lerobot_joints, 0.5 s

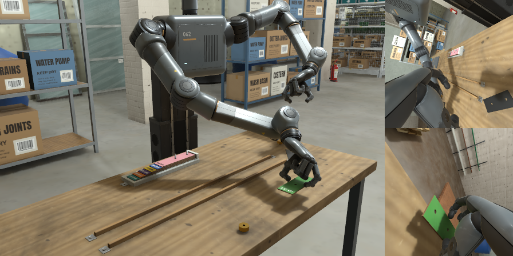R joints 49 6 -66 51 -5 -73 56, 672 -39 60, 12 -55 -83, 99 9 8, 26, tips 16 17 108, 27 75 109, 6 44 66, -13 42 59. L joints 78 117 -121 120 -18 48 19, 384 301 218, 47 -26 -84, 35 93 -9, 36, tips 17 -10 113, 27 -82 114, 6 -44 74, -13 -40 66. Torso joints 800. Base. Camera 1305 -817 525, -80 52 -28, 55 83 -2
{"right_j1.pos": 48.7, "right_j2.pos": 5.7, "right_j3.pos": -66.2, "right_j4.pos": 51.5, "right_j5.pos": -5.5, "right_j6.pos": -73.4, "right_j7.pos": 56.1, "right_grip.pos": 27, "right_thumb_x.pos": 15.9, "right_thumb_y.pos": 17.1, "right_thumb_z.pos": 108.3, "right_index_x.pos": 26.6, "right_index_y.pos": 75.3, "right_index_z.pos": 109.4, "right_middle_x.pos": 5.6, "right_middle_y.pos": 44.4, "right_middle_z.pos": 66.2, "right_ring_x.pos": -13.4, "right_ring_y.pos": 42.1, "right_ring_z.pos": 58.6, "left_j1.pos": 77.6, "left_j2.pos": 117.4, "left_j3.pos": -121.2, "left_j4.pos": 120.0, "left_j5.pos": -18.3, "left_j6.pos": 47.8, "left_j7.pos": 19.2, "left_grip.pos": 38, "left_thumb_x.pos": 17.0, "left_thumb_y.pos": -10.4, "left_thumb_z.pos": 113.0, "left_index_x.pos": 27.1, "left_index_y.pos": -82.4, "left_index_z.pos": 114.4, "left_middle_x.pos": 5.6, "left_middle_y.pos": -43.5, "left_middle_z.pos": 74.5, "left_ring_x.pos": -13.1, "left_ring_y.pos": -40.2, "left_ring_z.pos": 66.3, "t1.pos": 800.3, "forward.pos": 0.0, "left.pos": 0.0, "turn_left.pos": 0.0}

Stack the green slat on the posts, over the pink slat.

{"right_j1.pos": 49.1, "right_j2.pos": 8.5, "right_j3.pos": -62.6, "right_j4.pos": 60.2, "right_j5.pos": -4.9, "right_j6.pos": -79.7, "right_j7.pos": 51.5, "right_grip.pos": 12, "right_thumb_x.pos": 18.9, "right_thumb_y.pos": 32.2, "right_thumb_z.pos": 104.2, "right_index_x.pos": 25.6, "right_index_y.pos": 61.8, "right_index_z.pos": 103.9, "right_middle_x.pos": 5.6, "right_middle_y.pos": 45.0, "right_middle_z.pos": 63.6, "right_ring_x.pos": -13.5, "right_ring_y.pos": 43.0, "right_ring_z.pos": 56.8, "left_j1.pos": 77.6, "left_j2.pos": 117.4, "left_j3.pos": -121.2, "left_j4.pos": 120.0, "left_j5.pos": -18.4, "left_j6.pos": 47.7, "left_j7.pos": 19.2, "left_grip.pos": 38, "left_thumb_x.pos": 17.1, "left_thumb_y.pos": -10.3, "left_thumb_z.pos": 113.0, "left_index_x.pos": 26.8, "left_index_y.pos": -82.4, "left_index_z.pos": 114.4, "left_middle_x.pos": 5.6, "left_middle_y.pos": -43.5, "left_middle_z.pos": 74.6, "left_ring_x.pos": -13.4, "left_ring_y.pos": -40.7, "left_ring_z.pos": 66.1, "t1.pos": 800.3, "forward.pos": 0.0, "left.pos": 0.0, "turn_left.pos": 0.0}
